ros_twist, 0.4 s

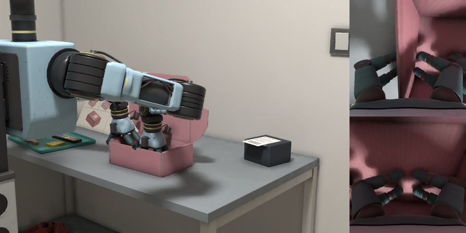R 473 -37 -3, 7 6 -100, 12 -99 -5, 17, tips 19 -17 109, 19 17 110, -19 17 109, -19 -17 109. L 467 93 26, 14 -3 -99, 9 -100 4, 30, tips 19 26 121, 19 -21 120, -19 -22 120, -19 20 120. Base. Camera -595 -1122 485, 72 67 -20, 68 -73 0

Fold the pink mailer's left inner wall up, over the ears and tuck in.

right_twist: {linear: {x: 0.000, y: 0.000, z: 0.000}, angular: {x: 0.00, y: 0.00, z: 0.00}}
right_gripper: {position: 0.017}
right_thumb: {thumb_x: 0.000, thumb_y: 0.000, thumb_z: 0.000}
right_index: {index_x: 0.000, index_y: 0.000, index_z: 0.000}
right_middle: {middle_x: 0.000, middle_y: -0.003, middle_z: 0.000}
right_ring: {ring_x: 0.000, ring_y: 0.000, ring_z: 0.000}
left_twist: {linear: {x: -0.001, y: 0.011, z: -0.011}, angular: {x: 0.06, y: 0.00, z: 0.01}}
left_gripper: {position: 0.005}
left_thumb: {thumb_x: 0.000, thumb_y: -0.032, thumb_z: -0.044}
left_index: {index_x: 0.000, index_y: 0.028, index_z: -0.049}
left_middle: {middle_x: 0.000, middle_y: 0.028, middle_z: -0.048}
left_ring: {ring_x: 0.000, ring_y: -0.028, ring_z: -0.048}
cmd_vel: {linear: {x: 0.000, y: 0.000}, angular: {z: 0.000}}
